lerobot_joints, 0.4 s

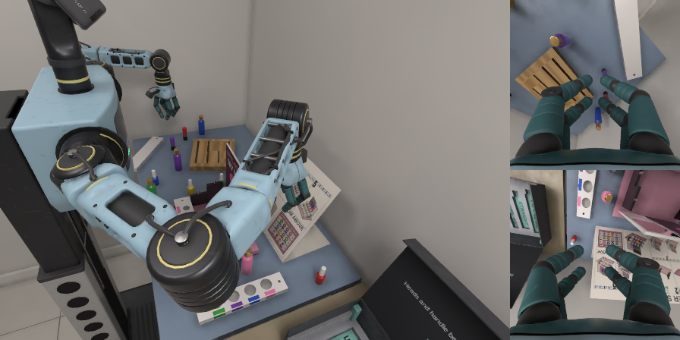R joints 104 68 -89 114 95 -93 -54, 453 -270 313, 15 3 -99, -20 98 0, 29, tips 19 -23 131, 19 23 131, -19 23 131, -19 -23 131. L joints 91 116 -92 134 89 -89 -35, 275 432 212, 0 0 -100, -62 79 0, 10, tips 19 15 131, 19 -11 131, -19 -12 131, -19 13 131. Torso joints 813. Base. Camera 169 -678 767, 34 71 -61, 92 -38 7
{"right_j1.pos": 103.6, "right_j2.pos": 67.6, "right_j3.pos": -88.9, "right_j4.pos": 114.2, "right_j5.pos": 95.4, "right_j6.pos": -93.1, "right_j7.pos": -54.4, "right_grip.pos": 26, "right_thumb_x.pos": 18.6, "right_thumb_y.pos": -22.9, "right_thumb_z.pos": 131.0, "right_index_x.pos": 18.6, "right_index_y.pos": 22.6, "right_index_z.pos": 131.3, "right_middle_x.pos": -18.6, "right_middle_y.pos": 22.6, "right_middle_z.pos": 131.3, "right_ring_x.pos": -18.6, "right_ring_y.pos": -22.6, "right_ring_z.pos": 131.3, "left_j1.pos": 90.6, "left_j2.pos": 116.3, "left_j3.pos": -92.0, "left_j4.pos": 133.5, "left_j5.pos": 88.7, "left_j6.pos": -89.0, "left_j7.pos": -34.6, "left_grip.pos": 9, "left_thumb_x.pos": 18.5, "left_thumb_y.pos": 14.6, "left_thumb_z.pos": 131.2, "left_index_x.pos": 18.6, "left_index_y.pos": -11.1, "left_index_z.pos": 131.4, "left_middle_x.pos": -18.6, "left_middle_y.pos": -11.5, "left_middle_z.pos": 131.4, "left_ring_x.pos": -18.6, "left_ring_y.pos": 13.0, "left_ring_z.pos": 130.9, "t1.pos": 812.5, "forward.pos": 0.0, "left.pos": 0.0, "turn_left.pos": 0.0}

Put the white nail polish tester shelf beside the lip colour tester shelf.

{"right_j1.pos": 103.6, "right_j2.pos": 67.6, "right_j3.pos": -88.9, "right_j4.pos": 114.3, "right_j5.pos": 95.4, "right_j6.pos": -93.1, "right_j7.pos": -54.4, "right_grip.pos": 26, "right_thumb_x.pos": 18.6, "right_thumb_y.pos": -22.4, "right_thumb_z.pos": 131.1, "right_index_x.pos": 18.6, "right_index_y.pos": 22.9, "right_index_z.pos": 131.4, "right_middle_x.pos": -18.6, "right_middle_y.pos": 22.9, "right_middle_z.pos": 131.4, "right_ring_x.pos": -18.6, "right_ring_y.pos": -22.9, "right_ring_z.pos": 131.4, "left_j1.pos": 85.4, "left_j2.pos": 126.0, "left_j3.pos": -102.0, "left_j4.pos": 132.4, "left_j5.pos": 81.4, "left_j6.pos": -76.6, "left_j7.pos": -36.3, "left_grip.pos": 65, "left_thumb_x.pos": 18.5, "left_thumb_y.pos": 44.5, "left_thumb_z.pos": 131.2, "left_index_x.pos": 18.6, "left_index_y.pos": -44.0, "left_index_z.pos": 131.5, "left_middle_x.pos": -18.6, "left_middle_y.pos": -44.1, "left_middle_z.pos": 130.9, "left_ring_x.pos": -18.6, "left_ring_y.pos": 43.8, "left_ring_z.pos": 130.9, "t1.pos": 812.7, "forward.pos": 0.0, "left.pos": 0.0, "turn_left.pos": 0.0}
